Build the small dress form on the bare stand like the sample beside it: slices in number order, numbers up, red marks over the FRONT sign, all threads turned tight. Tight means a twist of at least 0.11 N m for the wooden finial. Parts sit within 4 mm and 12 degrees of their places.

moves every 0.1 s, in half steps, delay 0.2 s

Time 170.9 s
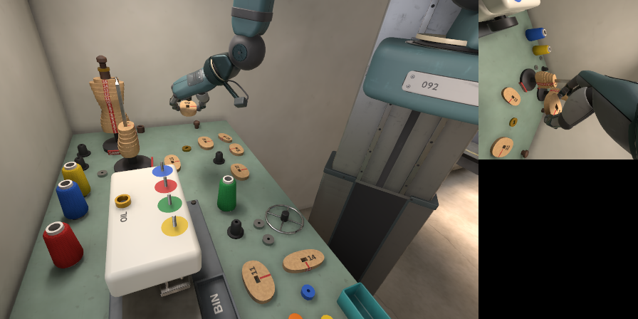C533 R468559405483578560403498475026t515517624i515573625m507544565e521432376

R377438504494494498500
R375444508496496498500
R385454511496498498500
R407464512
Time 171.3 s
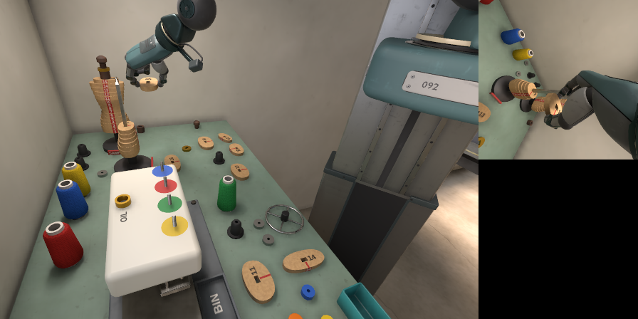C533 R443545407483581557404500471026t515518624i515573625m507544565e523426371

R437476507498500500500
R472490502
hold
hold
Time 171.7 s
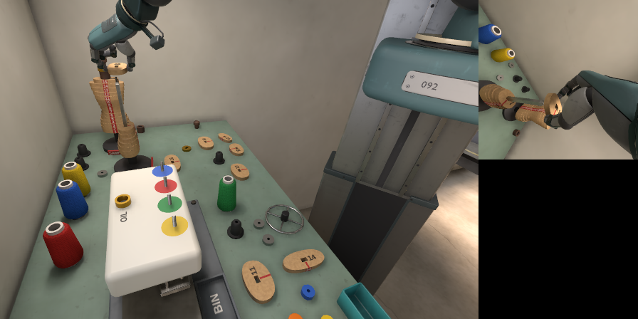C533 R425539409484582555404501471026t515518624i515573625m507544565e520431370

hold
hold
R500500498
hold
Rt502507499m500500499
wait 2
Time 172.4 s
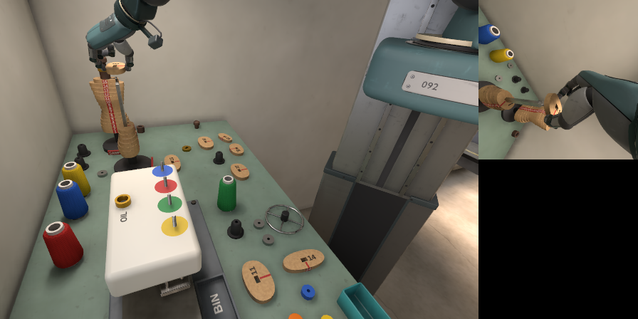C533 R425539409483582555404500470026t515518624i515573625m507544565e519431370

R498514500504498502500
R496526500506496504500
R498528500t499507499
R500524500
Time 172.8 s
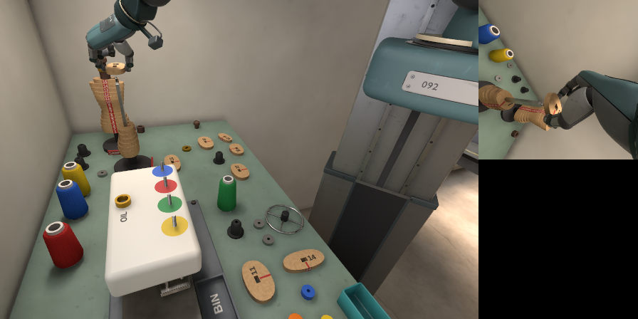C533 R425539409482581555405500470026t516518624i515573625m507544564e519432370

R502522500
R500522500
R500522500
R500526500
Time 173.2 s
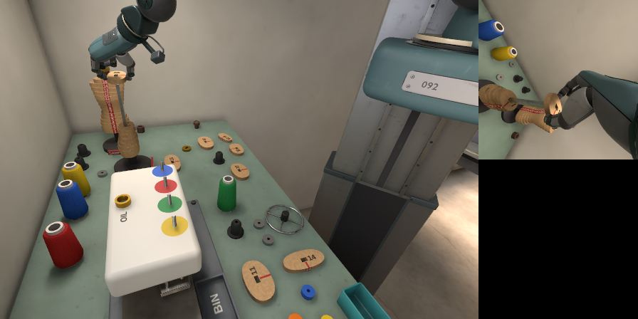C533 R425545409481580557405499469026t515518624i515573625m507544564e517435371

R500536500
R500552500
R500576500
R500594500
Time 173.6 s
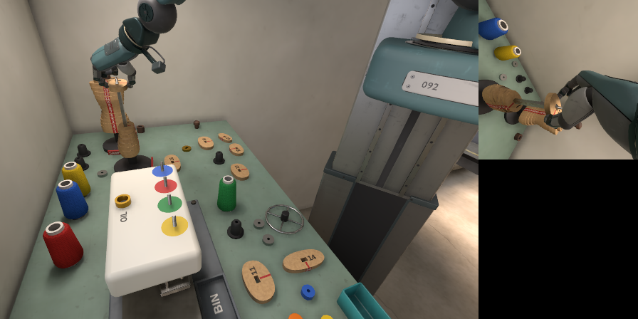C533 R425551409481580557405499469026t515518624i515573625m507544564e514439372

R500596500
R500586500
R500562500
R500536500t501505500i501495500
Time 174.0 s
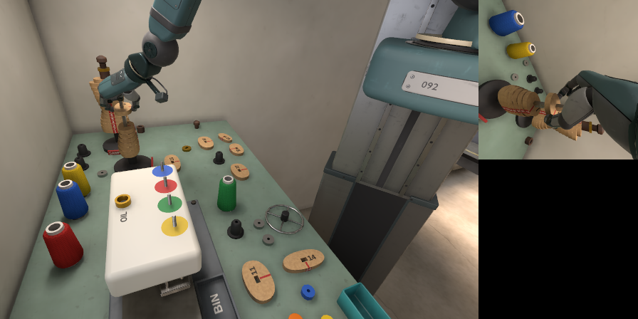C533 R425569409481580556405499469026t515518624i515573625m507544564e509452374

R500516498t500502500i500498500
Rt500499500i500501500
Rt500497500i500503500
R500502500t500495500i500505500
